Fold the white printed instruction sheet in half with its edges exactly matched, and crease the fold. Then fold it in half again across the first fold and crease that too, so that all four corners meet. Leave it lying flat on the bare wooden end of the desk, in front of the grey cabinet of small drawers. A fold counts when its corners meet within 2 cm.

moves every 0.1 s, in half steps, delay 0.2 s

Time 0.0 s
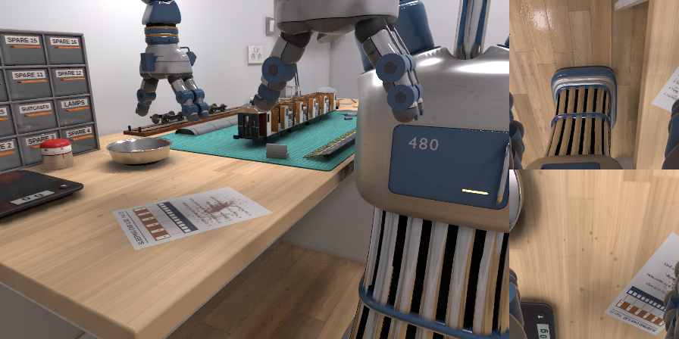C517 R460522427500600500586500449114t500428616i515570617m485570617e503408450 L520509340500600500414500551115t500572616i515429617m485429617e583418368

hold
R500506500 L500504500
R500518500e500518500 L500518500e500518500
R499532502e502534501 L500532500e502534501
R501534503e504538502 L502536501e502538501
R502524501e502526501 L500524500e502526501
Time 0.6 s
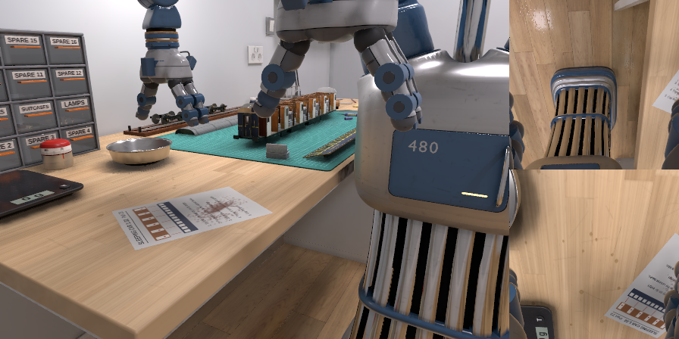C517 R460527427500600500586500449114t500428616i515570617m485570617e503412450 L520514340500600500414500551115t500572616i515429617m485429617e582423368

Re500512500 L502510501e500512500
R500502500
hold
hold
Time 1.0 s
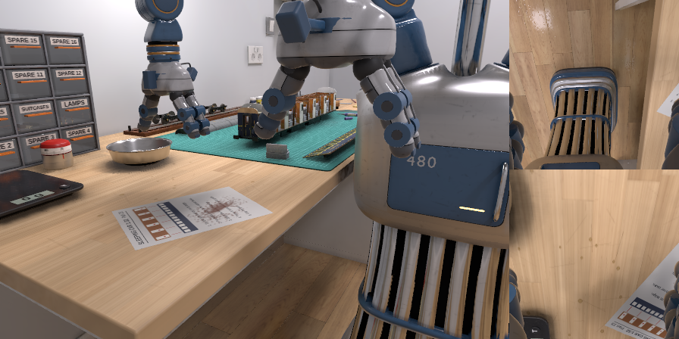C517 R460530427500600500586500449114t500428616i515570617m485570617e503415450 L520517340500600500414500551115t500572616i515429617m485429617e583426368

hold
R503498490502520501500 L502508505505500507500t500495500i500505500m500505500
R505496480501542503500 L506518512508500515500
R507496472503550504500 L508522511511500519500i500505500m500505500
R508496473504552502500 L507524514510500520500t500496500i500504500m500504500
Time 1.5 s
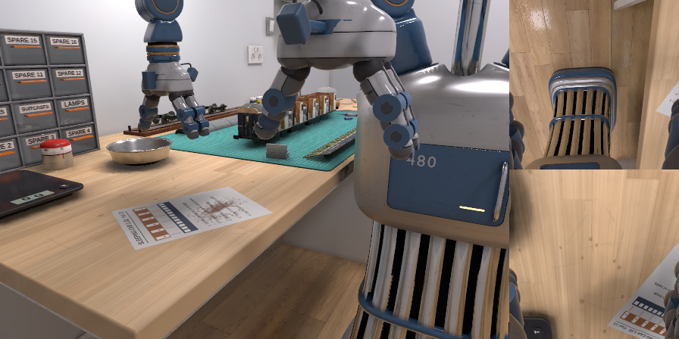C517 R460530425500600501580501440114t500428616i515570617m485570617e504415447 L521518341496600503414495551115t500570616i515432618m485432618e585425366

R507496472504556502500 L506526514512500521500t500495500i500504500m500504500
R506494469503562504500 L509528518514500522500t500495500i500504500m500504500
R507494466504568502500 L509530518517500526500t500496500i500504500m500504500
R508496464506574501500 L511532519516500527500t500496500i500504500m500504500
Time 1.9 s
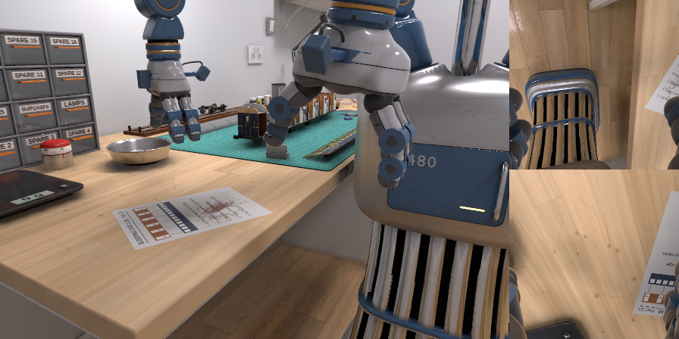C517 R462529419499600504547504412114t500428616i515570617m485570617e506414440 L522524344481597511416478550104t500564616i515437618m485437618e591425359

R507496461506578501500 L511534519517500528500t500496500i500504500m500504500
R508494460506584501500 L512538521518500531500t500496500i500504500m500504500
R510492456507590499500 L513542524519500534500t500496500i500504500m500504500
R511492454505592498500 L513542524521500535500t500496500i500504500m500504500
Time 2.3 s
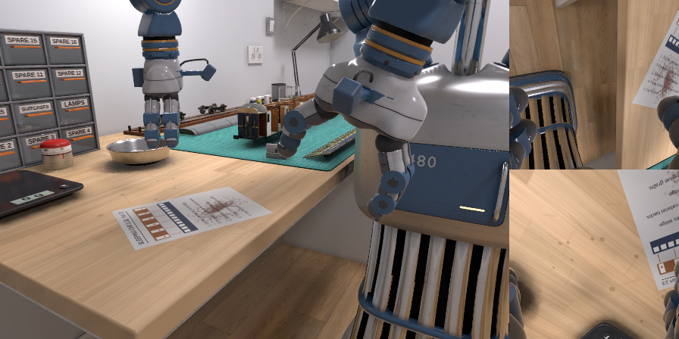C517 R464528411501600508491508401114t500428616i515570617m485570617e508416429 L525532348461589523424455546095t500559616i515442618m485442618e602431346

R511494454506594496500 L513542524521500535500t500496500i500504500m500504500
R511494454504596495500 L513542524523500535500t500496500i500504500m500504500
R509494453503594495500 L511544523522500537500t500496500i500504500m500504500
R510494456503592495500e507516466 L511544523520500536500t500496500i500504500m500504500
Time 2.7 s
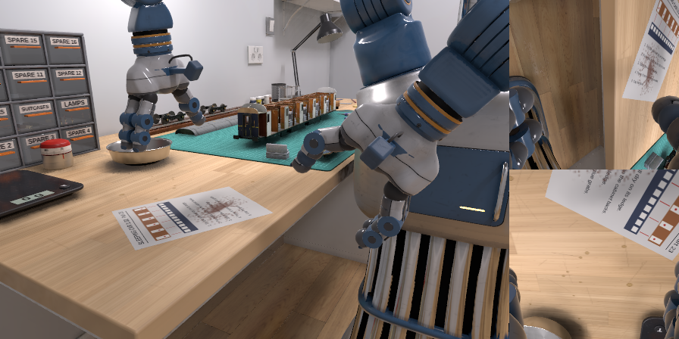C517 R466527400510599509428514432114t500428616i515570617m485570617e510419419 L527541354440572536438430537087t500555616i515446618m485446618e620454329

R509494458501590494500e509512471 L513542524519500534500t500496500i500504500m500504500
R509494458501586494500 L511540523519500534500t500496500i500504500m500504500
R509494462499582493500 L509536522518500531500t500496500i500504500m500504500
R507496466498576495500 L510534520517500528500t500496500i500504500m500504500
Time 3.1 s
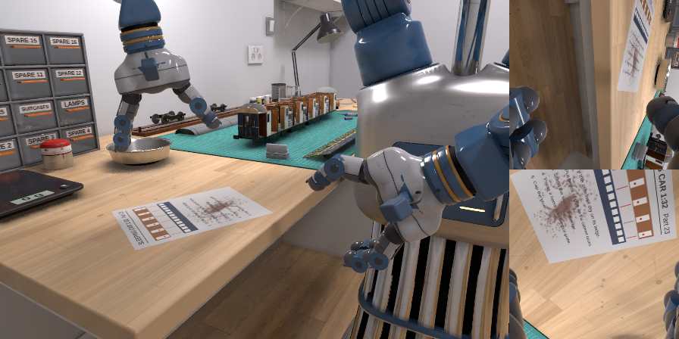C517 R468525390518598501402518496114t500428616i515570617m485570617e512422413 L530551359424547545459412524078t500551616i515450618m485450618e638488326

R507494468497568496500 L509532518517500526500t500495500i500504500m500504500
R508494470497564496500 L507530517515500525500t500495500i500505500m500505500e531602550
R506496474497558496500 L507526517512500521500t500495500i500505500m500505500e522588551
R505496476497554496500 L507524517511500519500t500495500i500505500m500505500e515570547
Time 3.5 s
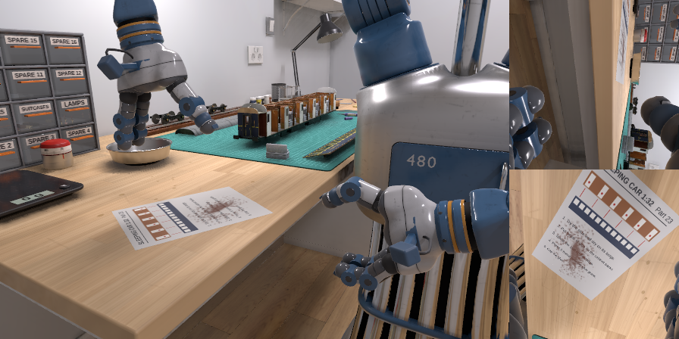C517 R469524382519597488416522550114t500428616i515570617m485570617e514421411 L532559363417524550479403512070t500546616i515454618m485454618e647513336

R507496477497550496500 L506524514511500519500t500495500i500505500m500505500e506558543
R508496479496544498500 L506522512510500516500t500495500i500505500m500505500e499546535
R503498488498526499500 L503512508506500510500t500495500i500505500m500505500e498524519
R502498496500508500500 Lt500494500i500505500m500505500
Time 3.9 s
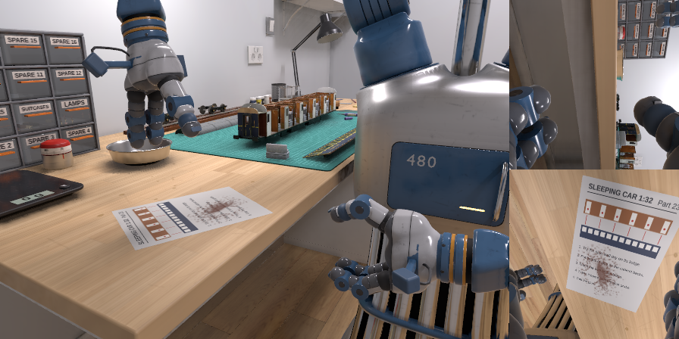C517 R471524377515597479444526579114t500428616i515570617m485570617e517419410 L533564366414507551494400503059t500541616i515459618m485459618e649526345

Lt500494500i500506500m500506500
Lt500494500i500506500m500506500
Lt500494500i500506500m500506500
Lt500494500i500506500m500506500
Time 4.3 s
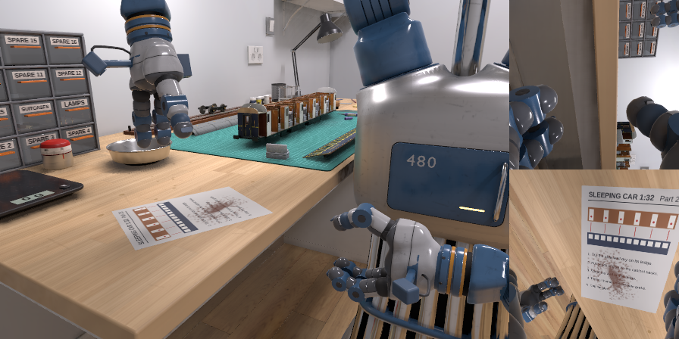C517 R471523376514597478450526583114t500428616i515570617m485570617e517419409 L534565367414503551497400502048t500535616i515465618m485465618e648527346

Lt500494500i500506500m500506500
R500500500 Lt500494500i500506500m500506500
Lt500494500i500506500m500506500
Lt500494500i500506500m500506500
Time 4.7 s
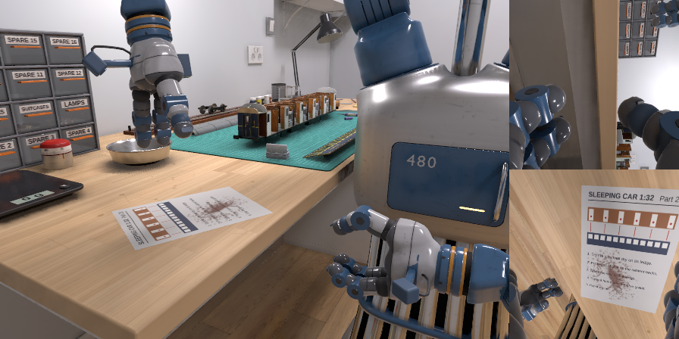C517 R471523376514597478450526583114t500428616i515570617m485570617e517419409 L534565367414503551497400502035t500529616i515471618m485471618e648527346

Lt500494500i500506500m500506500
Lt500494499i500506499m500506499
Lt500494499i500507499m500507499
Lt500494500i500506500m500506500
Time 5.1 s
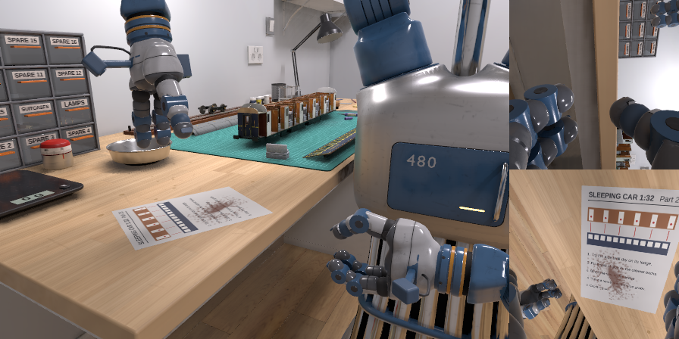C517 R471523376514597478450526583114t500428616i515570617m485570617e517419409 L534565367414503551497400502023t500522616i515477618m485477618e648527346

Lt500495500i500505500m500505500
Lt500495500i500505500m500505500
Lt500495500i500507502m500507502
Lt500495500i500507503m500507503
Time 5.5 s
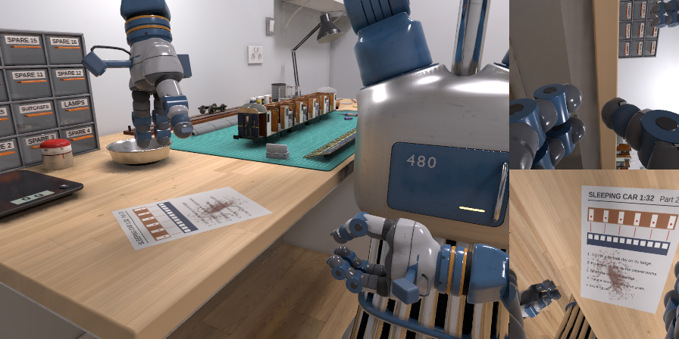C517 R471523376514597478450526583114t500428616i515570617m485570617e517419409 L534565367414503551497400502011t500516616i515483618m485483618e648527346

R500500500498500499500 Lt500495500i500508501m500508501
R505508503491500496500 Lt500495500i500508499m500508499
R513518504481500489500 Lt500498499i500504499m500504499
R519528507473500483500 Lt500497498i500504498m500504498
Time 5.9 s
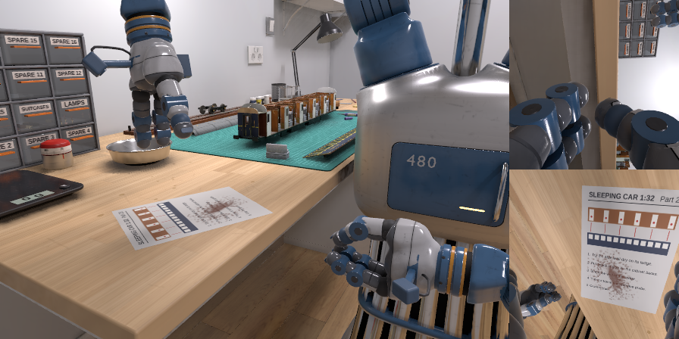C517 R471524376514596477450527582114t500428616i515570617m485570617e516420411 L534565367414503551497400502000t500511616i515488621m485488621e648527346

R521534508467500480500 Li500503499m500503499
R520536510466500479500 L500500500
R521538512466500479500
R517534510469500481500
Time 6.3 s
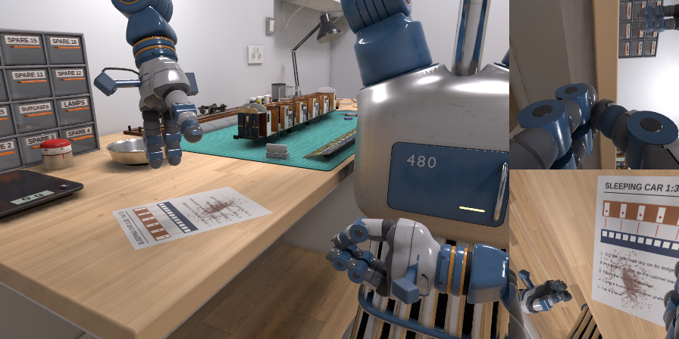C517 R475531377526586457455550574114t500428616i515571617m485571617e505425420 L534565367414503551497400502000t500508615i515493619m485493619e648527346

R514528509475500483500
R509514504485500490500
R504504502
hold
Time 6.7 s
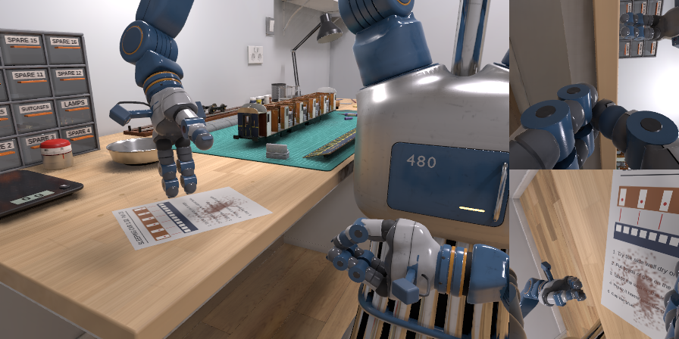C517 R478537379536573441462569562114t500428616i515571617m485571617e497432425 L534565367414503551497400502000t500508615i515493619m485493619e648527346

hold
R499508502
R499516502
R500516500
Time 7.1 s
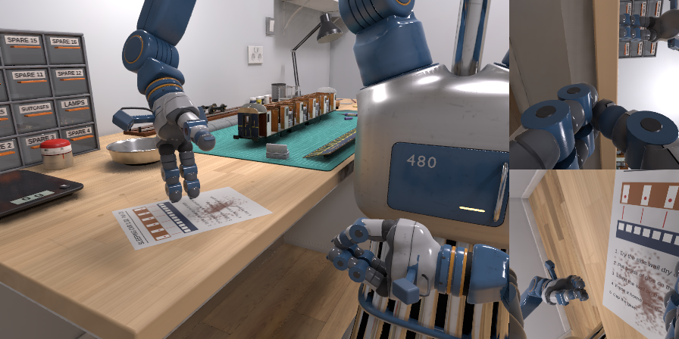C517 R479538379537571440463571560114t500428616i515571617m485571617e496433425 L534565367414503551497400502000t500508615i515493619m485493619e648527346

R502510501
R504504502498500499500
R505502503496498498500 L499500502
R509502504495496497500 L496502503
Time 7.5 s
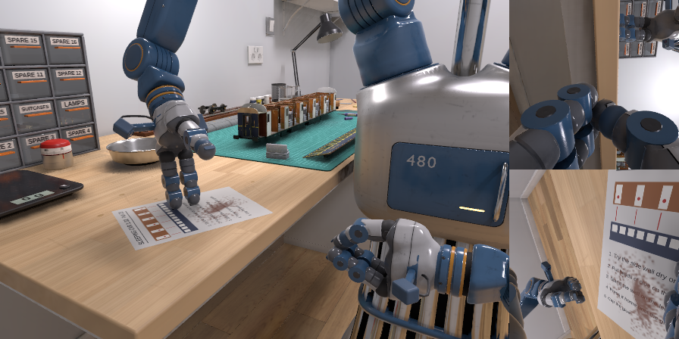C517 R479541379537571440463571560114t500428616i515570617m485570617e495435425 L534565367414503551497400502000t500508615i515493619m485493619e648527346

R513500506492494494500 L494502504
R516498508487492489500 L491502505
R520498510485490489500 L491502505e490496497
R523498511482488487500 L490502506e487494494
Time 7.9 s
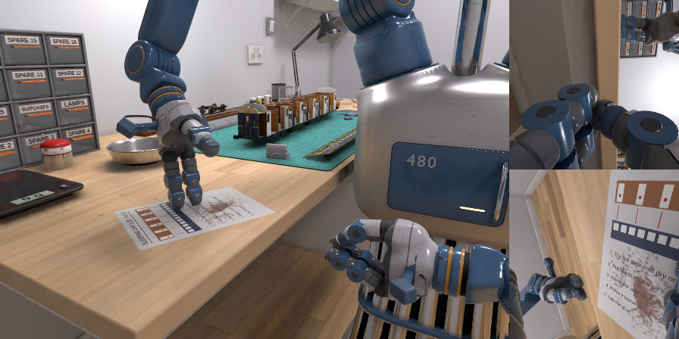C517 R481540380541567438463574555114t500428616i516570617m485570618e494437427 L533566367414503551497400502000t500508615i515493619m485493619e647528346

R525498512481486484500i499501500 L490504506e487498496
R527498513480484482500m499502499 L488504507
R529496514477482478500 L485502508
R531498515476480475500i498502499 L484504510
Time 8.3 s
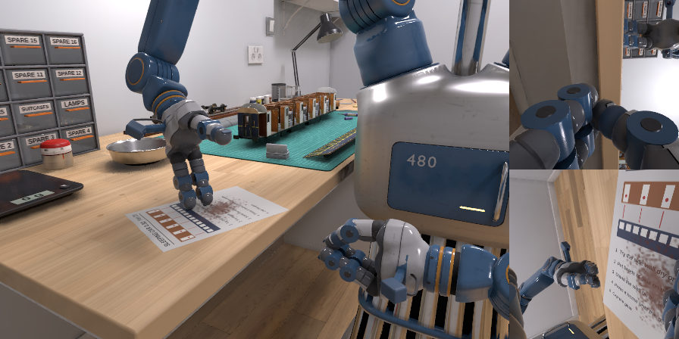C517 R485539382553554435465584542114t500428616i516570618m485569618e490442429 L530566369414503551497400502000t500508615i515493619m485493619e644527345

R531498515475478473500m498502499 L483506512
R532500517476476471500i498503498 L481506511e479498499
R532500517475476468500m499503499 L479504512e475496497
R531500515474474466500 L479506512e478500500
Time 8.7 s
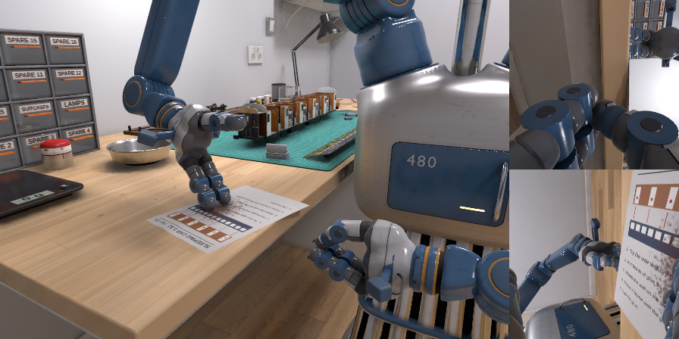C517 R491538385571532437476595521114t500428616i515569618m485569618e486453431 L527567371414503551497400501000t500508615i515493619m485493619e640528346

R529502514476474466500i500504498m500504498 L481506513e479502503
R518502509486484478500 L488502507
hold
Rm500504498
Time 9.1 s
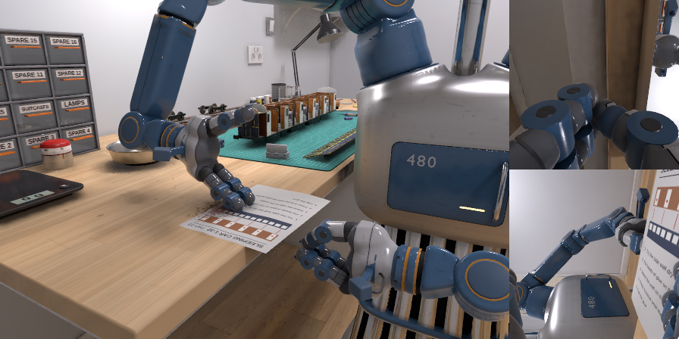C517 R497538388585504448496600502114t500428616i514570618m484569618e484467430 L522569374414503551497400501000t500508615i515493619m485493619e636528346

Ri500503498 L502500501
L500496500
R502502501m501503498 L500470500
L498442499
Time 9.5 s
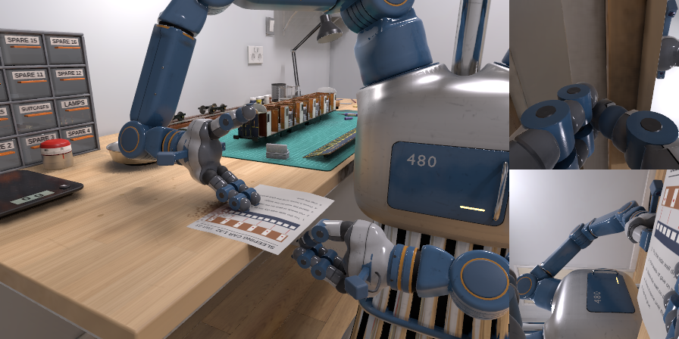C517 R497538388586502449498600501114t500428616i515570617m484570617e484468430 L522569374414503551497400502000t500508615i515493619m485493619e636528346

R502504501 L497434501
Ri500503499 L494438504
Rm501504499 L494450504
Ri501504499 L493462505499500497500
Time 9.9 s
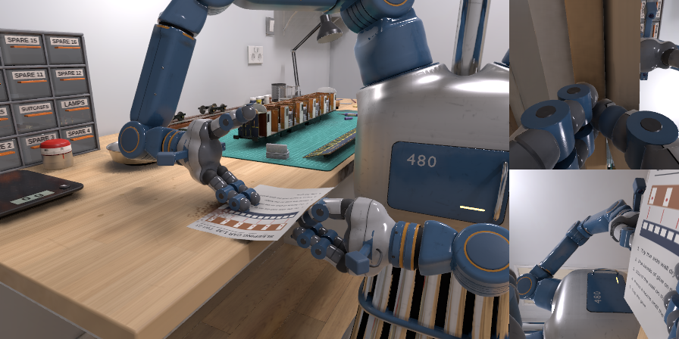C517 R497538388586502449498600501114t500428616i515570617m485570617e484468430 L522557374414504551497400502000t500508615i515493619m485493619e638521341

L490470506497500496500
L488472506497500496500
L488474507496500494500
Rm500505497 L485478508495500491500
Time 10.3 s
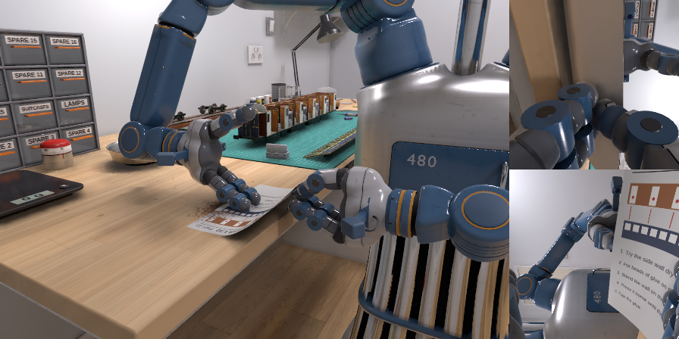C517 R497538388586502449498600501114t500428616i515570618m485570618e484468430 L520549375414506551495400503000t500508615i515493619m485493619e637516337

L481480511495500491500
Ri500505497m500506497 L481482513494500490500
L481488513491500487500
L478492514492500485500
